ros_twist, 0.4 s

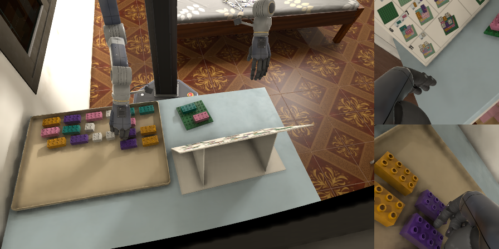R 574 -134 27, 2 -21 -98, 99 13 -1, 23, tips 15 21 124, 15 73 125, 6 44 74, -10 40 66, -21 39 59. L 303 411 132, 0 0 -100, -100 0 0, 96, tips 15 12 123, 21 -106 124, 4 -106 125, -12 -107 122, -28 -104 102. Base. Camera 1063 81 836, -55 4 -84, 2 100 4

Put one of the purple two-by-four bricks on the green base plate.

right_twist: {linear: {x: 0.000, y: 0.000, z: 0.000}, angular: {x: 0.00, y: 0.00, z: 0.00}}
right_gripper: {position: 0.001}
right_thumb: {thumb_x: 0.001, thumb_y: 0.023, thumb_z: -0.004}
right_index: {index_x: 0.000, index_y: -0.017, index_z: -0.002}
right_middle: {middle_x: 0.000, middle_y: 0.000, middle_z: 0.000}
right_ring: {ring_x: 0.000, ring_y: 0.000, ring_z: 0.000}
right_little: {little_x: 0.000, little_y: 0.000, little_z: 0.000}
left_twist: {linear: {x: 0.000, y: 0.000, z: 0.000}, angular: {x: 0.00, y: 0.00, z: 0.00}}
left_gripper: {position: 0.096}
left_thumb: {thumb_x: 0.000, thumb_y: 0.000, thumb_z: 0.000}
left_index: {index_x: 0.000, index_y: 0.000, index_z: 0.000}
left_middle: {middle_x: 0.000, middle_y: 0.000, middle_z: 0.000}
left_ring: {ring_x: 0.000, ring_y: 0.000, ring_z: 0.000}
left_little: {little_x: 0.000, little_y: 0.000, little_z: 0.000}
cmd_vel: {linear: {x: 0.000, y: 0.000}, angular: {z: 0.000}}
